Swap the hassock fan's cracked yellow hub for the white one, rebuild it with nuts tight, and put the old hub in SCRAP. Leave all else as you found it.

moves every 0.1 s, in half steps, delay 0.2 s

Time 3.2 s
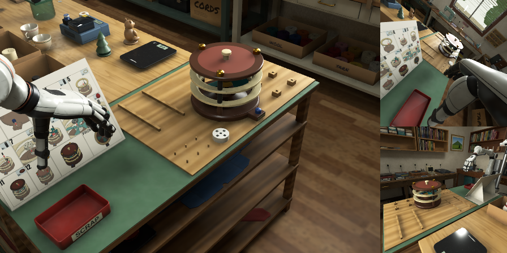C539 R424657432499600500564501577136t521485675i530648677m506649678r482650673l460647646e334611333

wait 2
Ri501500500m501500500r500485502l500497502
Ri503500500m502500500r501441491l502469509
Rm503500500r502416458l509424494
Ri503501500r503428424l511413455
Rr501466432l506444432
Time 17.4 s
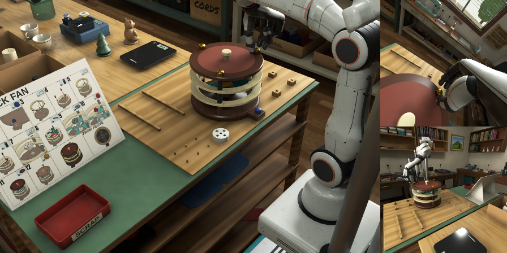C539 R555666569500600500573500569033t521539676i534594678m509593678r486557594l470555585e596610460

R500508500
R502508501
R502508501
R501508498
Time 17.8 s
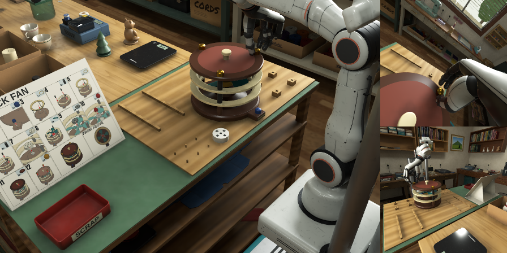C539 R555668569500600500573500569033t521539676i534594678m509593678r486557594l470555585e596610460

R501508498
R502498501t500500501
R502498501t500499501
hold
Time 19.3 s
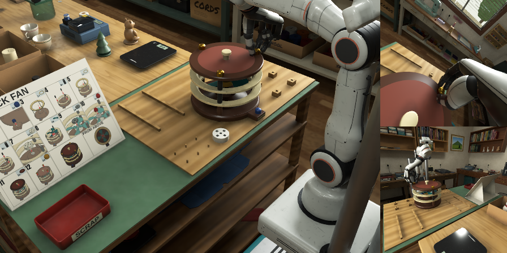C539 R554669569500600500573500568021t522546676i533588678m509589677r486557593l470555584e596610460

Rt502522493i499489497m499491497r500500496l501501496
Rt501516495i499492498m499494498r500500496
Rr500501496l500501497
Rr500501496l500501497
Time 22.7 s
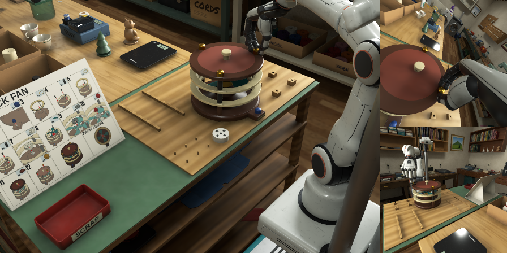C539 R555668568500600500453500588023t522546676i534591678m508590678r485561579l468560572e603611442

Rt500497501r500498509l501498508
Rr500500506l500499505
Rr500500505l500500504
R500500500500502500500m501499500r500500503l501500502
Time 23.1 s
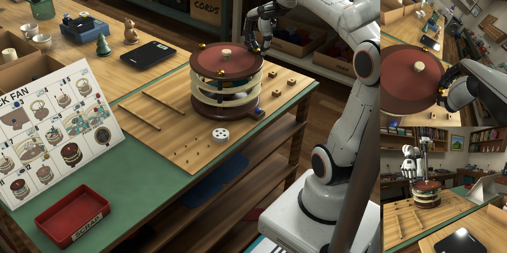C539 R555668568500600500453500588033t521540677i534594678m508594678r486558589l469557580e603611442

R500500500500522500500r500500503l501500502
R500500500500544500500l501500502
R498498499500554500500t500499500r500499502l501500502
R498498499500558500500l501499501
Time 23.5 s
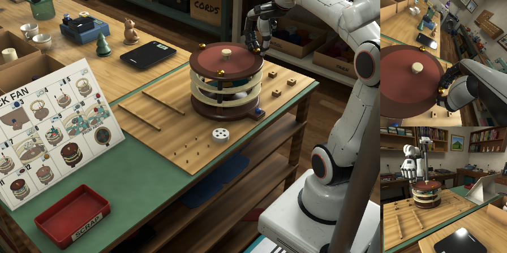C539 R555668569500600499469500595033t521540677i534594678m509593678r486559592l469557583e604611441

R498498499501560498500l501499501
R499496502501564498500r500499501
R499498504501572498500
R495498509501570498500
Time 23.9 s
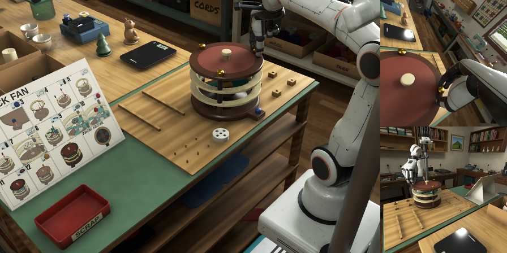C539 R555668568499600499514501599034t521539677i534594678m509593678r486557594l470556584e605611444

R481498528501540498500
R481500538499512498500
R510502517
R537500488
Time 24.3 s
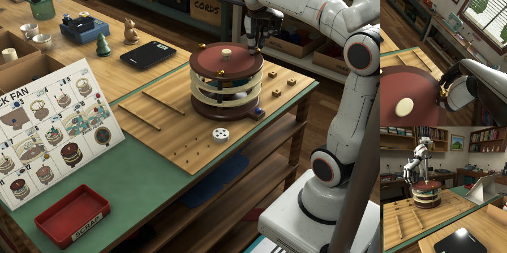C539 R552668574500600500546500589034t521539677i534594678m509593678r486557594l470556584e599610456

R551496473t498501500
R544498469t494505499
R514498460t496507499
R482498455t499503499
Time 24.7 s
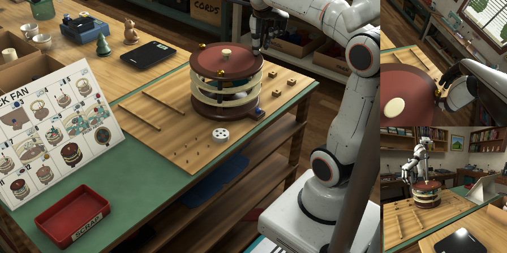C539 R560668570500600500545500589035t521538677i534594678m509593678r486557594l470556584e603610449

R462498481t501500500
R454500509i500499500
R448502522i500494499
R459502526i500492498
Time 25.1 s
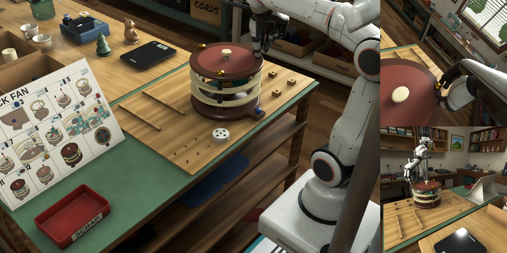C539 R554668566500600501546499589035t521540677i534599679m509593678r486557594l470556584e603610450

R486502540i500497499m500496499
R517500542i499500500m500494499
R539498516i500501501m500498500
R548498487m499500500
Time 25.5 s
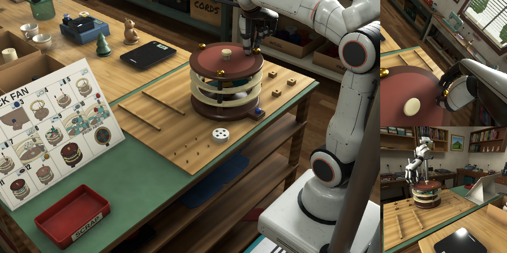C539 R551668574501600499545500589032t521539677i534592678m509594678r486557594l470556584e598610457

R551496475m500501500
R544498471t495505499
R514498460t496506499
R482498455t499502499
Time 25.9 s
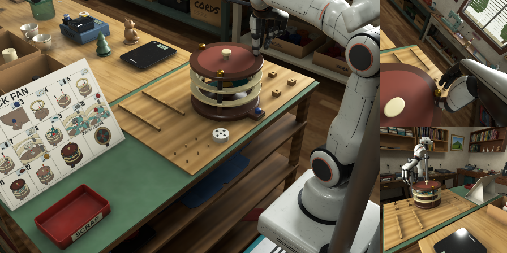C539 R560668570500600500545500589034t522538677i534593678m509594678r486557594l470556584e603610449

R462498481
R453500511t501499500i500500499
R446502522i500494498
R457502527i499493498
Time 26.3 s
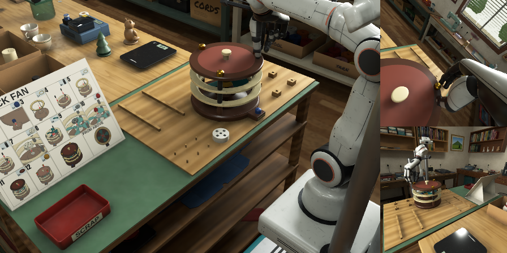C539 R554668566500600501546499589035t521540676i534599679m509594678r486557594l470556584e603610450

R486500540m500495499
R519500543i500500501m500494498
R539498517
R548498487i500501500m499500500
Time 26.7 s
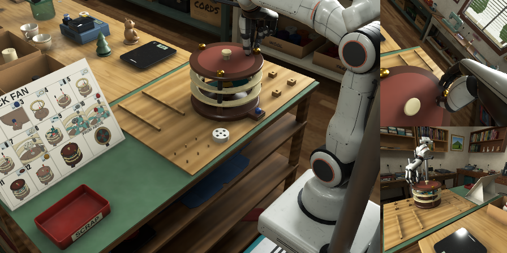C539 R551668574501600499545500589033t521539677i533592678m509594678r486557594l470556584e598610457

R551496475t498501500m500501501
R544498471
R512498460t496507499
R480498455t499502499
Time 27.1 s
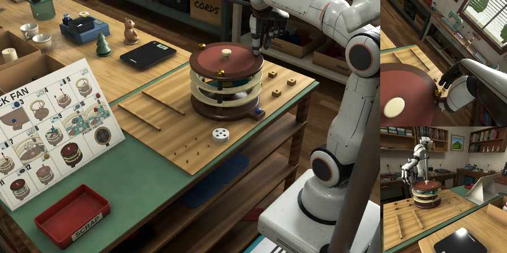C539 R560668570500600500545500589035t521538677i533593678m509594678r486557594l470556584e603610449

R462498481
R455500512t501499500i500499500
R448504522i500494499
R459502526i500493499
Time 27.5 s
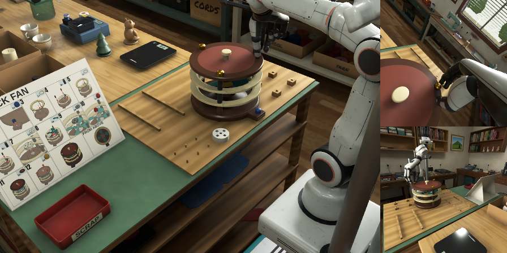C539 R554668566500600501546499589035t520540676i534599679m509594678r486557594l470556584e603610450

R486500540m500495498
R519500543i500500501
R539498517i500501500
R548498487
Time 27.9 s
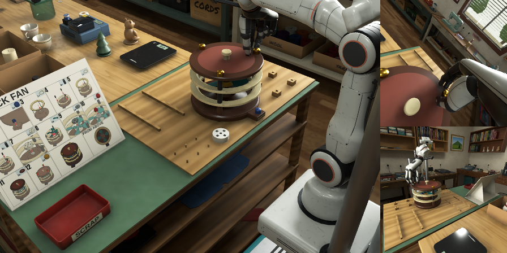C539 R551668574501600499545500589033t521539677i534593678m509593678r486557594l470556584e598610457

R551496475
R544498471t494505499
R514498458t496507499m500501500
R480498455t499503499
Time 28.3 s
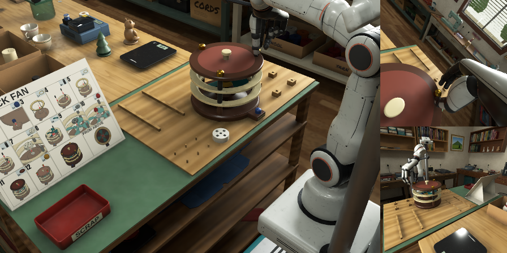C539 R560668570500600500545500589034t521538677i534593678m509593678r486557594l470556584e603610449

R461498483t501500500
R455502512
R448504522i500494499
R457502527i500493499
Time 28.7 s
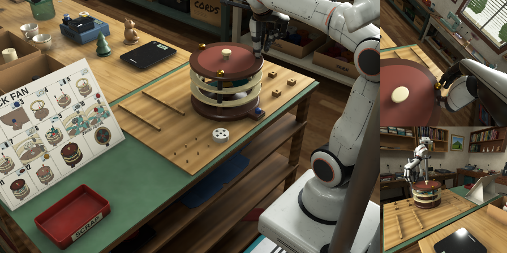C539 R554668566500600501546499589035t521540676i534599679m509594678r486557594l470556584e603610449

R486498540m500496499
R517498542i500500501m500494499
R539498517i500501500m500498500
R547500489
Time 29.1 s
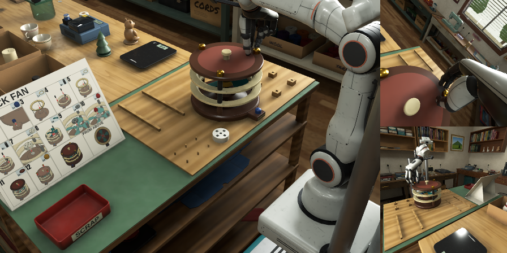C539 R551668574501600499545500589032t521539677i534592678m509594678r486557594l470556584e598610457

R549498475
R544498469t494504499m500501500
R514498460t495506499
R481498457t499502500
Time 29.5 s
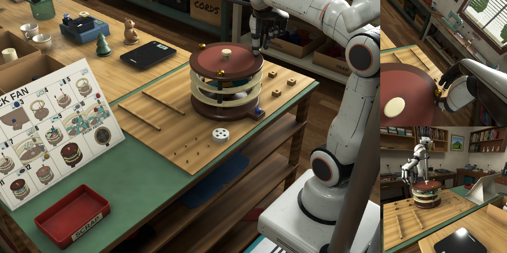C539 R560668569500600500545500589034t522538677i534593678m509593678r486557594l470556584e603610449

R461498483
R454500509t501500500
R446502522
R457502527i499493499
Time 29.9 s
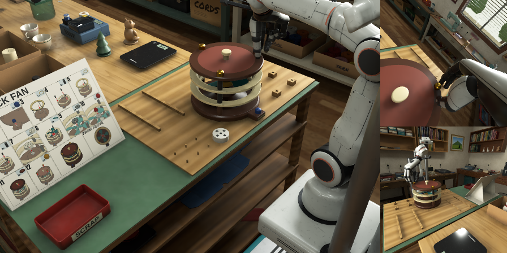C539 R554668566500600501546499589035t520540677i534599679m509594678r486557594l470556584e603610450

R486500540m501495499
R519500541i500499500m501494498
R539498517i500501500
R545498488m499500500
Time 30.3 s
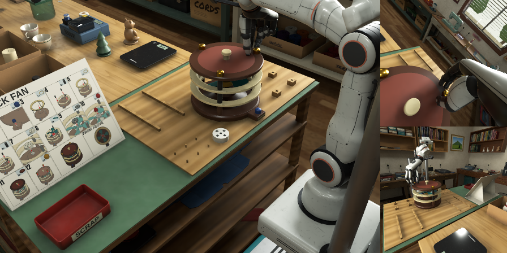C539 R551668573501600499545500589032t521540677i533592678m509593678r486557594l470556584e598610456

R549498475m499501501
R548498478
R530498490t496506499
Rt499502499
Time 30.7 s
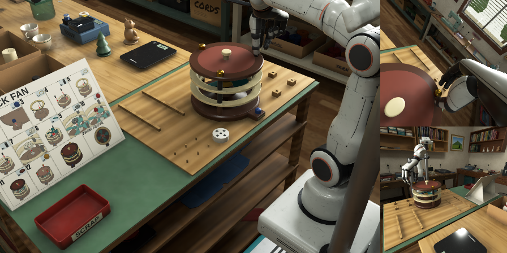C539 R560668570500600500545500589034t521538677i533593678m509594678r486557594l470556584e603610449

Rt501500500
Rt501499500
R496500493
R486498469
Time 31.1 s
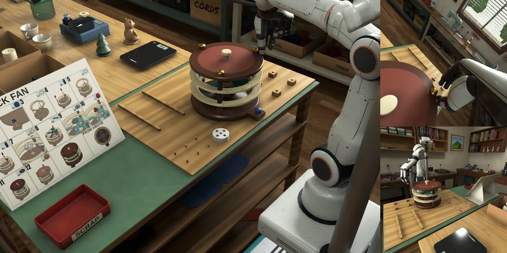C539 R561668570500600500545500589033t521540676i533593678m509594678r486557594l470556584e603610449

R472498459
R461498483
R455502512
R448502522i500494499
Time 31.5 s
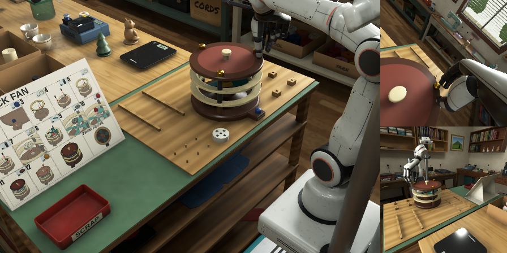C539 R557668564500600501546499589036t521539676i533599679m509594678r486557594l470556584e605610447

R459500528i500492499
R486498540m501495498
R517500542i501500500m501493497
R539500517i500502500m501498499
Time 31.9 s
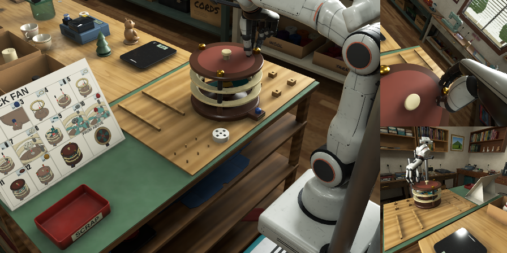C539 R549668571501600499546500589033t521539676i534592678m509595678r486557594l470556584e599610456

R549498489
R551496475m500501501
R544498471t495504499
R514498460t497506499
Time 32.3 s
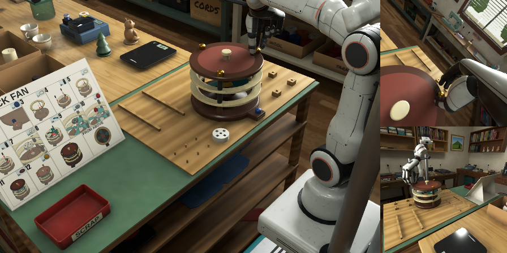C539 R558668571500600499545501589037t523535677i534594678m510593678r486557594l470556584e602610451

R481498457t499502500
R461498483t501500500
R455502512i500499500
R447502524i500494499
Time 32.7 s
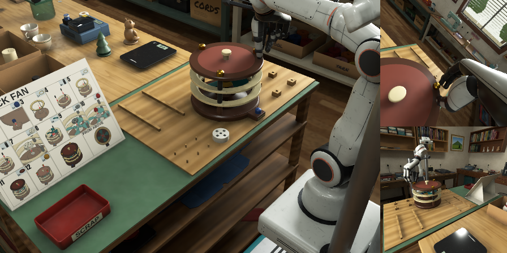C539 R557668564500600501546499589035t521540676i534599679m509594678r486557594l470556584e605611447

R459500528i500492499
R486500540i500497499
R517500542i500499500m500494498
R539498517i500501500m500498499
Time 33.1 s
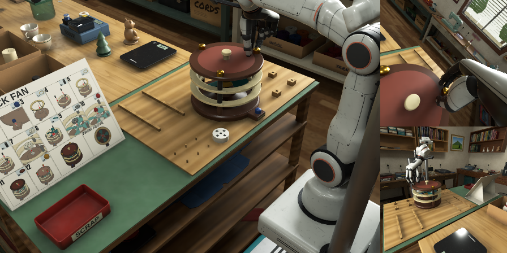C539 R549668571501600500546500589033t522539676i534592678m509595678r486557594l470556584e599610456

R547498489m500500499
R549498475t498501500i500501500m500501500
R542498470t494504499
R514498458t495506499
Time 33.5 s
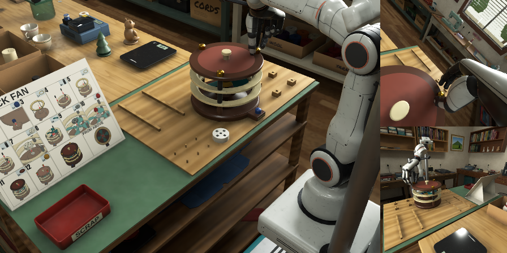C539 R558668571500600499545501589038t524534677i534593678m509593677r486557594l470556584e602610451

R481498457t499502500
R461498483
R453502511
R448502522t501500500i500494499
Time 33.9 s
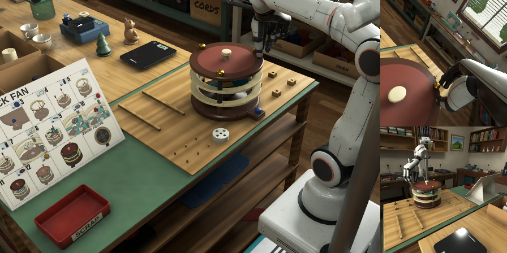C539 R557668565500600501546499589035t520540677i534599679m509594678r486557594l470556584e605610447

R459500526i499493499
R486500540m500495499
R517500542i499500500m500494499
R539500517i500501500
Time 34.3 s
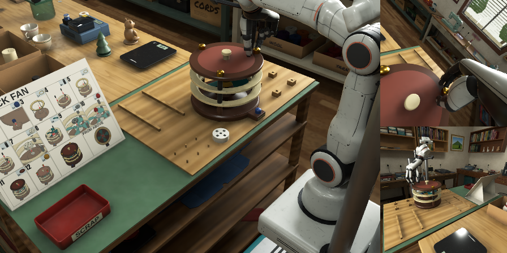C539 R549668571501600500546500589033t521540677i533592678m509595678r486557594l470556584e599610456

R547498489m499500500
R549496475t498500500m500501500
R544498471t494504499
R514498460t496506499
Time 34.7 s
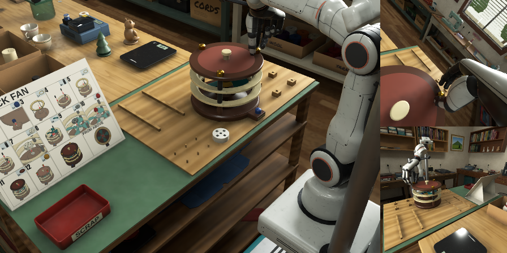C539 R558668571500600499545501589037t524535678i533593678m508593678r486557594l470556584e602610451

R481500457t499502499
R461500483t501500500
R454500509
R448502522
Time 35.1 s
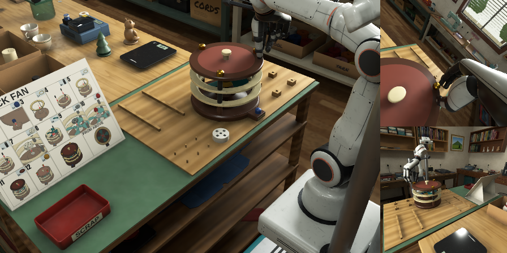C539 R557668565500600501546499589035t520540676i533598679m509594678r486557594l470556584e605610447

R461502518i500493499
R501500511m500496499
R534498504i500499500m500493498
R529498500i500501500
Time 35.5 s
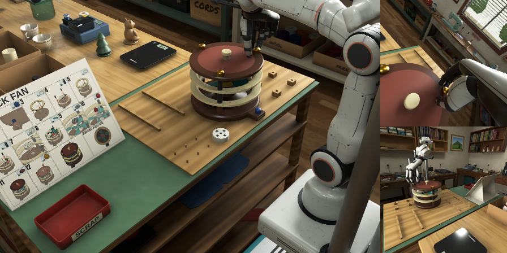C539 R551668569501600500546500589034t521539677i534592678m509597679r486557594l470556584e601610453

Rm500499500
hold
Rm500501500
Rm500501500
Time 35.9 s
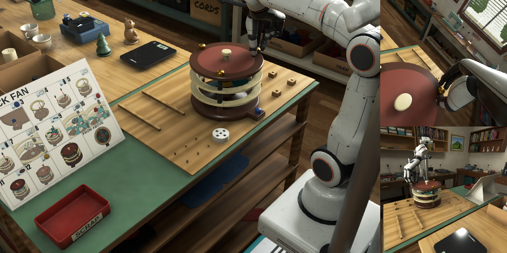C539 R554668569500600500545500589033t521539677i534593678m509593678r486557594l470556584e602610451

hold
Rt500504500i500497500m500496500
R500498500t500510500i500491500m500490500
R499498498t500503500i500499500m500499500r500500499
Ri500499500m500499500r500501500
R501498498500490500500t500503500i500499500m500499500
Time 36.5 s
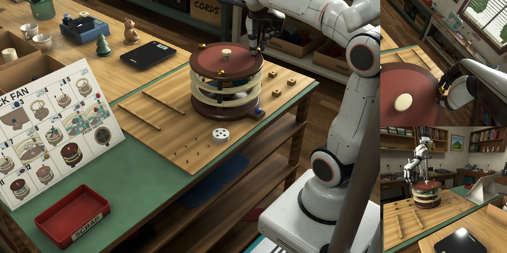C539 R554668569500600500545500589021t522546677i534588678m509587678r486557594l470556584e602610451

R502498501500460500500t500503500i500498500m500498500
R502500499500436500500t501508498i499496499m500496499r500500497l500500498
R503498497500430500500t501510497i499495499m500495498r500500496l501500496
R502498499501434502500r500500496
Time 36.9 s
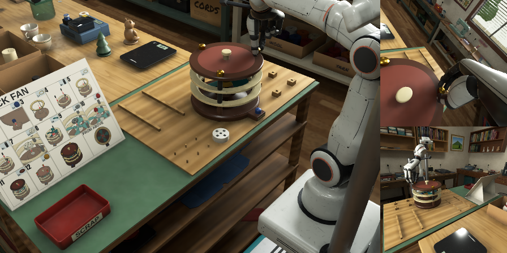C539 R554668569501600499520501598019t522547677i534588678m509588678r486558594l470556584e604611447

R502498499501440502500t500509497i499494498m500493497r500500496l501501496
R502498499501444502500i499494498r500500496l501501496
R502498499501444502500r500500496
R502498499501444502500t500509498r500501496l500501497
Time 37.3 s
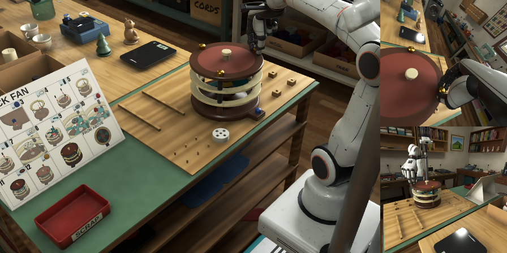C539 R555668569501600499473501596016t522549676i533587678m509587678r486557588l470557579e604611442

R502498499499444502500r500501496l500501497
R502498499499444502500
R502498499499442502500r499501496l500501497
R500498500498440501500
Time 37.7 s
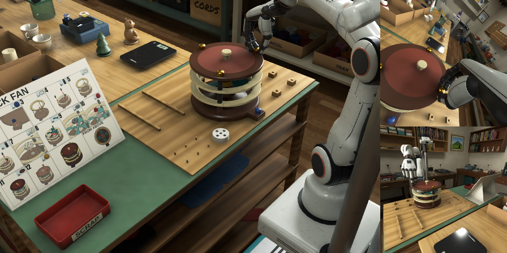C539 R555668569501600500435501576016t522549676i533587678m509587677r486558583l470558575e601611446

R500498500498438501500
R502498499498434501500r500502498l500501499
R502498499498428501500
R502498501496424501500
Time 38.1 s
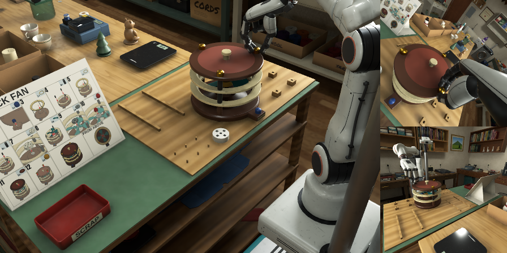C539 R555668569501600501407500537016t521549676i533586678m509587678r486559581l469559573e599610458

R500500500496422499500
R500500500496422499500
R500498500496426499500
R500498500496456499500
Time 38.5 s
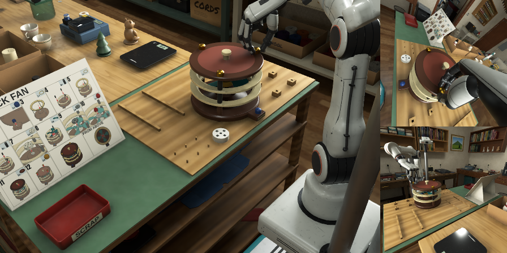C539 R555668569500600502402500478016t521549676i533586678m509587678r486560580l469559572e597613478

R501500498496486499500
hold
R501498498t500506498i500497499m500496499r499501499
Rt501508497i500496499m500495498
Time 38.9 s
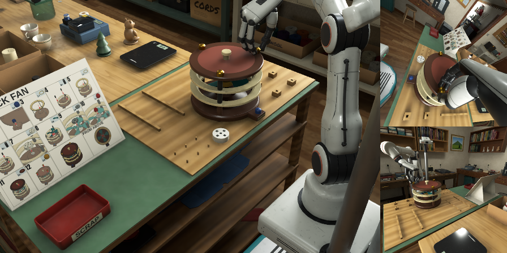C539 R555668570499600500409500459016t521549676i533586678m509587677r486560580l469559572e596615486

Rt501507498i500497499m500495499
R501496498t501506498
R501494498t501508498r500501500
R501492498t500507498
R501488496t500508498
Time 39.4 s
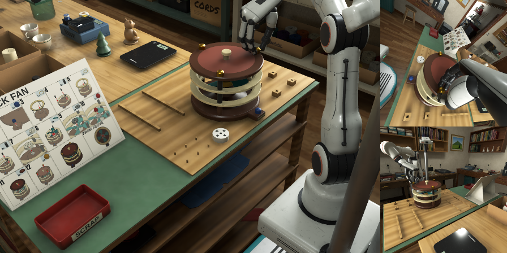C539 R555668570500600500408500460017t522548676i534586678m509586678r485561579l469560572e595615486

R501498498t500510497i499496499m499494497
R501502498
Rt501511497i499495499
hold
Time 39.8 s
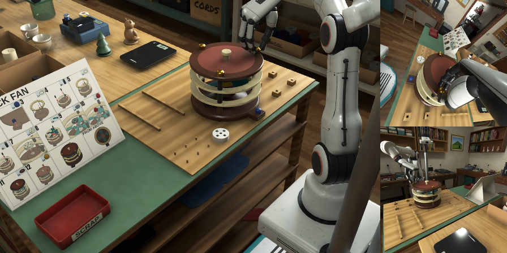C539 R555667570500600500408500460016t522549676i534585678m508586678r486561579l469560572e595615486

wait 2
Rt501508498i499496499m500495498
R501500498t500503499i500499499m500498499
Rt500499500i500501500m500501500
Rt500499500
Rt500498500i500502500m500502500
Rt500498500i500503500m500503500
Rt500495500i500506500m500506500r500499501l500499501
Rt500494500r500496504l501498505
Rr501496506l500498504
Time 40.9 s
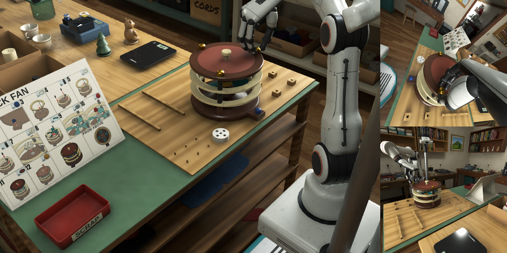C539 R555668570500600500408500460024t521545676i534590678m508590678r486561580l469559572e595615486

Ri500502500r500498509l501498508
Rr500499506l500499505
R501500498m501500500l500500504
R503502497500502500500r500500503l501500502
